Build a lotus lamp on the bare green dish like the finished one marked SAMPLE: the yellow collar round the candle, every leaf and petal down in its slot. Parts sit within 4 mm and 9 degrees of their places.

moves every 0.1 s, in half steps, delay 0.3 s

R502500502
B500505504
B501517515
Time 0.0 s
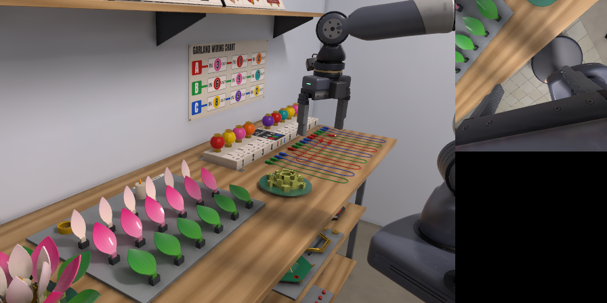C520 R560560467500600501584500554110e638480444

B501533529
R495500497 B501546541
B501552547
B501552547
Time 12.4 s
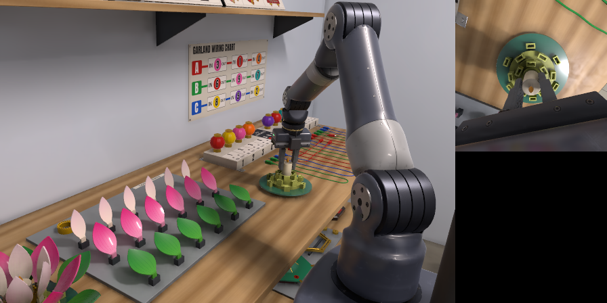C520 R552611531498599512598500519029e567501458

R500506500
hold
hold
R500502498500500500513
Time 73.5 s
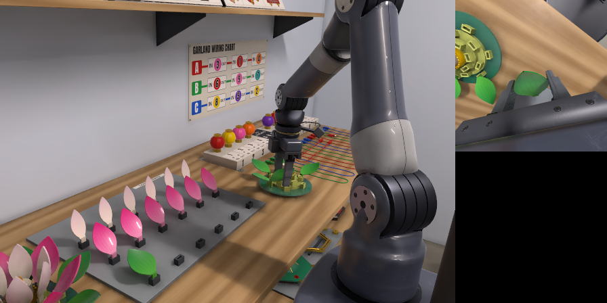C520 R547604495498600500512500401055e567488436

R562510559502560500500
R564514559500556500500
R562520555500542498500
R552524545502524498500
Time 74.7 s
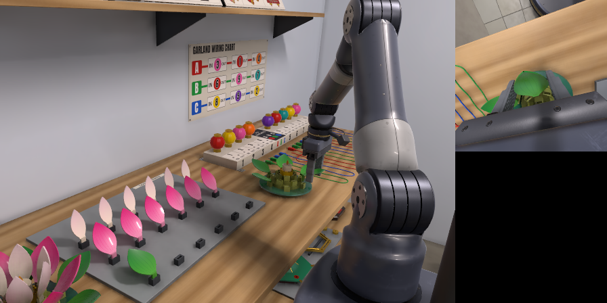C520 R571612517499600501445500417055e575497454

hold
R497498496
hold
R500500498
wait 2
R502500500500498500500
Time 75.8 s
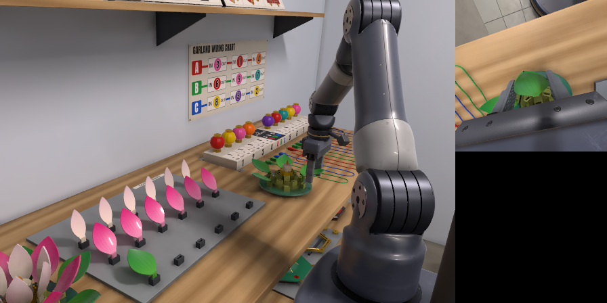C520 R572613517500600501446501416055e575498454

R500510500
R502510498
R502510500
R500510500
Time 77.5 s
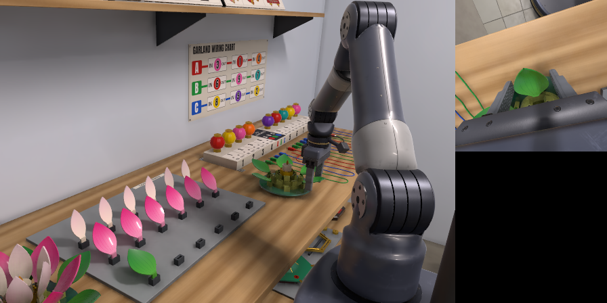C520 R572618517500600500447500415067e575500457

R464426464500486500500
R439436439500468500500
R427452427500452500500
R429462428500444502500
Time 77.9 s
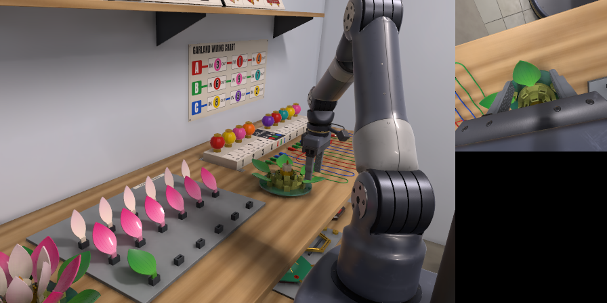C520 R568605514500600500451500413067e574493448

R434468433498438502500
R432470434498436502500
R432472434498436502500
R434474433498436502500
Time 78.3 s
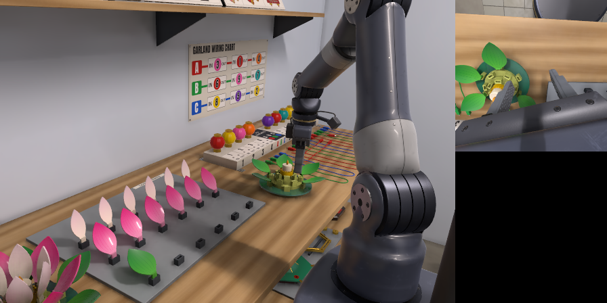C520 R553596498500600500489500401067e570486433

R434474433498436500500
R434476435498436500500
R432478436498436502500
R432478434498436502500
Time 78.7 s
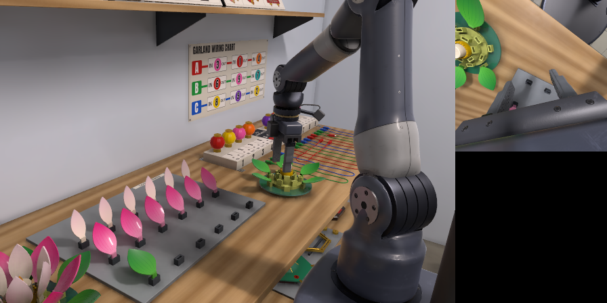C520 R538590484500600499536500407067e568483422

R432478434498436502500
R434480433498436502500
R432480434498436502500
R432482434498436500500
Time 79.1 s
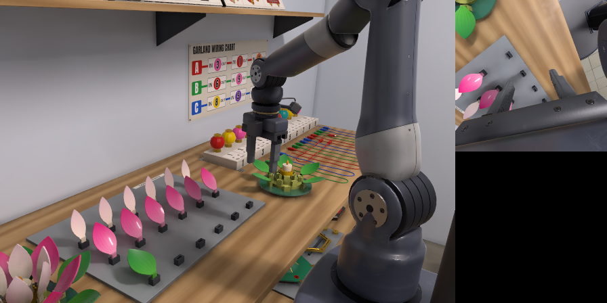C520 R523585469500600499576500435067e567482414

R432482434498436500500
R430484434498436500500
R432484434496436501500
R430486432496436501500
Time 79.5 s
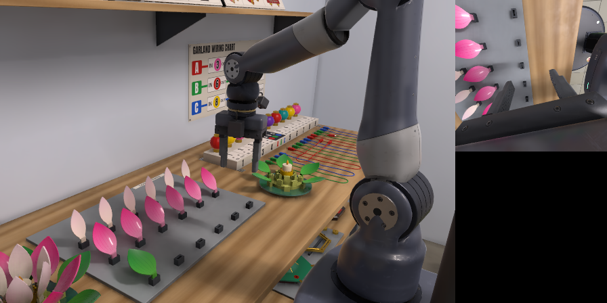C520 R508581455500600498597499478067e566481410

R432488434498436500500
R430488434498436500500
R432490434496436501500
R430492432496436501500
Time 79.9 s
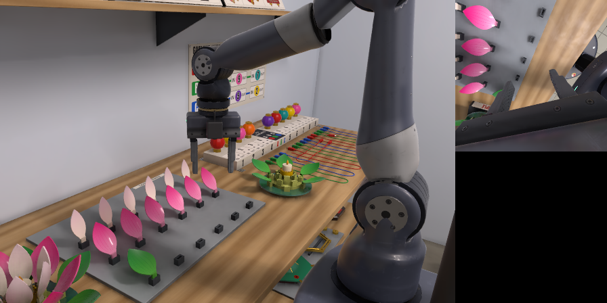C520 R493578440502600498597499526067e560482409

R429496430498438500500
R427500427498440500500
R427520429498452500500
R430548434498466502500
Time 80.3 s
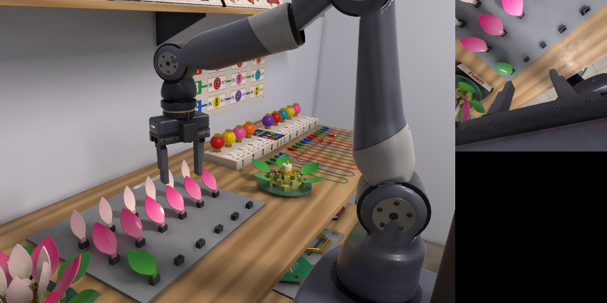C520 R478576425504600498574499567067e551484407

R452580454498482502500
R482604481
R500608498500500500500
R505592503
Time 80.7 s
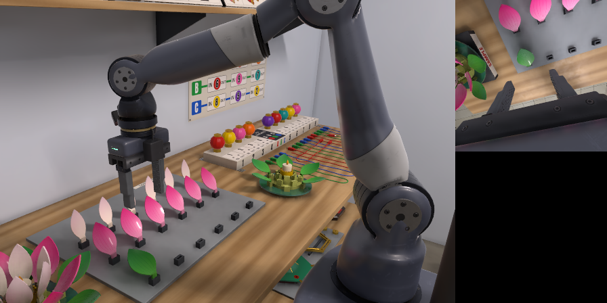C520 R463586411504600498553499585067e536490405

R505568503
R504540501
R502520502
hold
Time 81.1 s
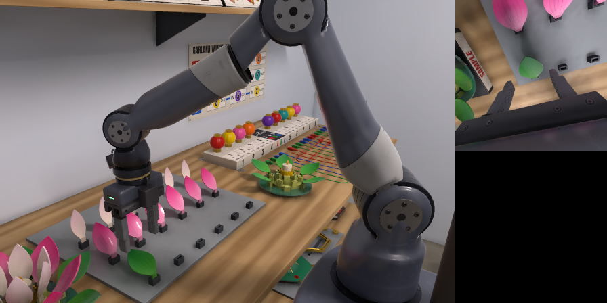C520 R463606411505600498552499585067e527496405

R502500502
hold
hold
hold
hold
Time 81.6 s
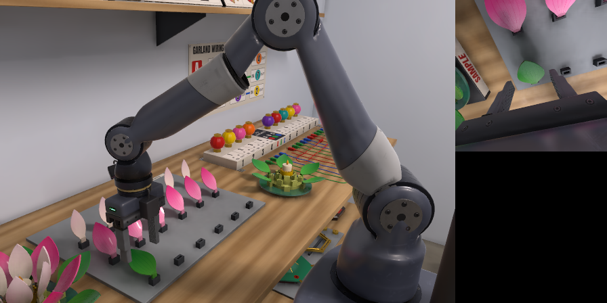C520 R463609411505600498553499585067e525497405

R505498503
hold
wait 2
R502504500498500502500
R502512498
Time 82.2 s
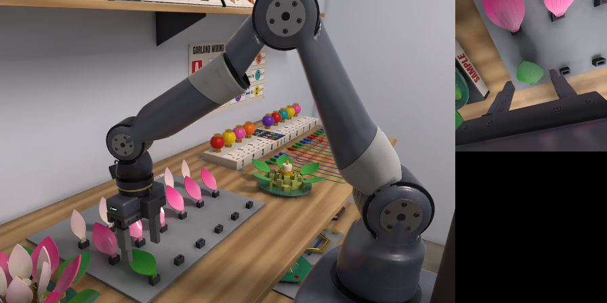C520 R464609411505600498553499585067e526497406

R502524498
R502534498
R502536500
R502532502
R504522501
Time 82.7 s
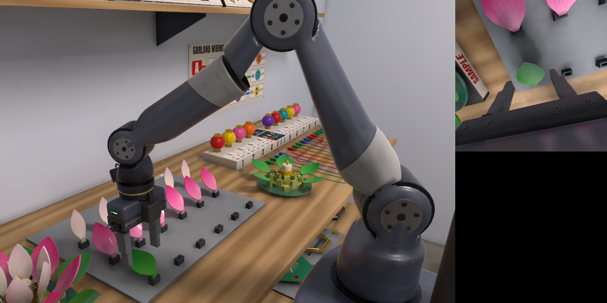C520 R463613411504600498553500585067e523498406

R502512500500500502484
R502506500
hold
hold
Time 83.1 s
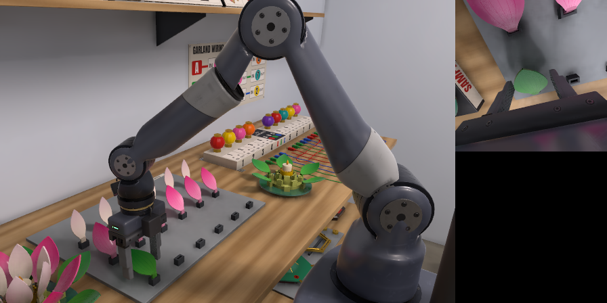C520 R464620411504600498553500585067e520501406

R502498502
R502492502
R502486502
R502476502
R502466502
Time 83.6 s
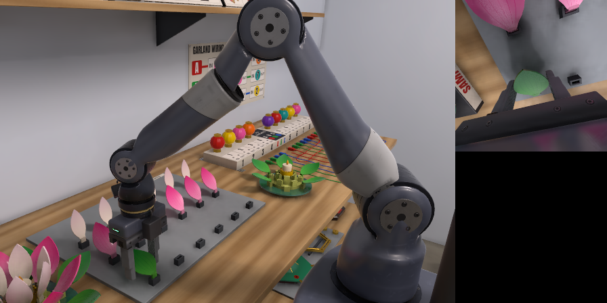C520 R464620410503600498552500585055e520500406

R502450502
R502436500
R500414500
R505396505500498498500
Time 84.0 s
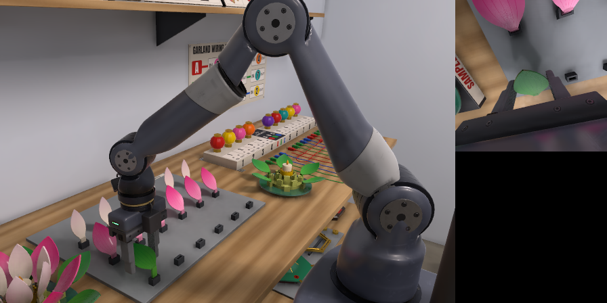C520 R464614411503600498553500585055e524497406

R530402531500488498500
R555420561500478500500
R573450580500464502500
R580478586500450500500
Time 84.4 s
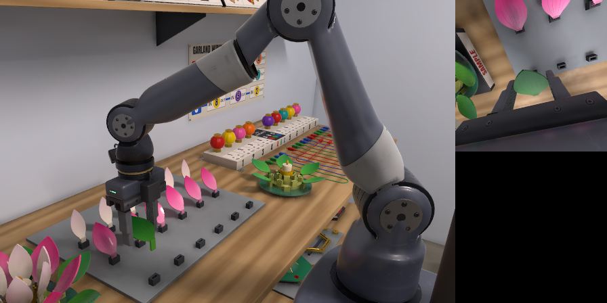C520 R464595412503600498551500586055e536490405

R580494586500444500500
R580502588500442500500
R580508586502442502500
R580512586502442502500
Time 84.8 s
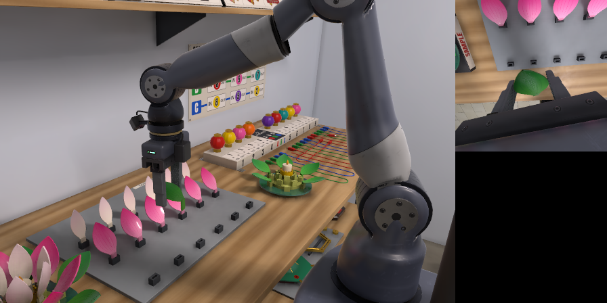C520 R480586429503600499523501597055e550485409

R580514588500442500500
R578516587500442500500
R578518589502442502500
R578520585502444502500
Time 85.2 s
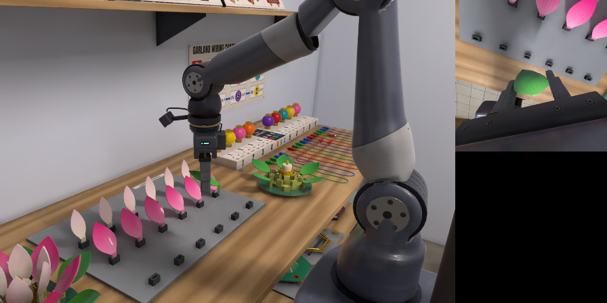C520 R497587447502600500480500598055e558483413

R578522587500442500500
R578526587500440500500
R578528587502442500500
R578530585502442502500
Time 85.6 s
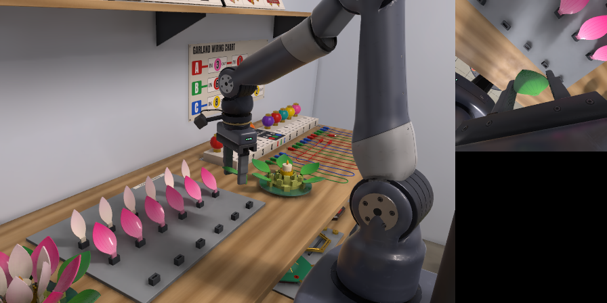C520 R514591466501600501441500581055e561483418

R576532585500442502500
R576534585500442500500
R576538585502446500500
R573542580502452500500
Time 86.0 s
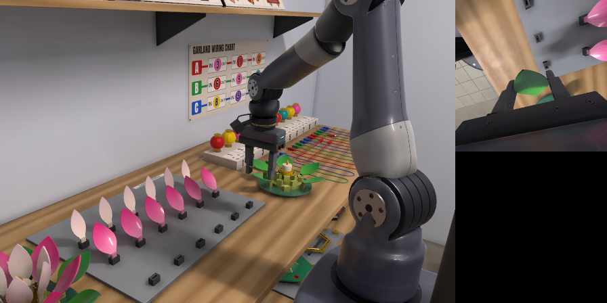C520 R531597484500600501412500548055e563486429

R562544567502464500500
R547544554502480500500
R528538531502492500500
R513528514
